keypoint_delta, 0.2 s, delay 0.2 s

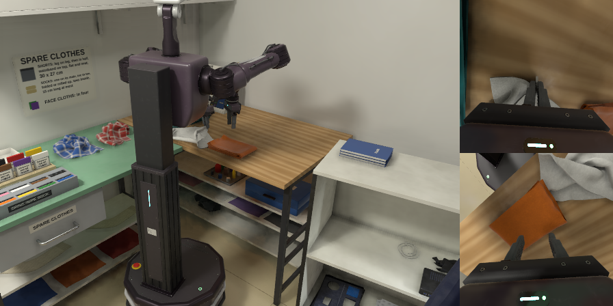R 23 729 1862, 0 100 0, -35 0 94, 51. L -120 832 2086, 15 99 -8, 86 -17 -48, 4. Base. Camera 1661, 1 43 90, 100 -2 0

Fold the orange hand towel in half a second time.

R500500500 L495469491491503509497500500 B500500500
